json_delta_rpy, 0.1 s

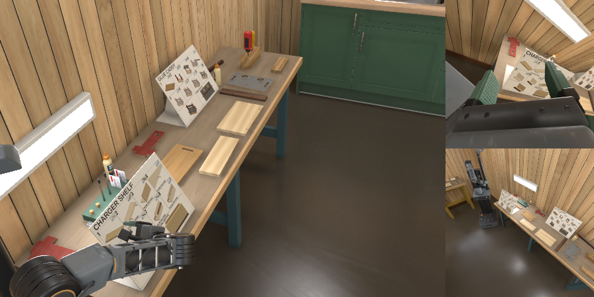R 228 194 410, -36 86 -36, 57 51 65, 80. Base. Camera -11 -594 1305, 46 64 -61, 79 -61 -5

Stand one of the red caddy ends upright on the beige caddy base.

{"arm": {"position": {"x": -4.2, "y": 13.7, "z": -2.4}, "rotation": {"roll": 0.0, "pitch": -2.0, "yaw": 2.7}}}
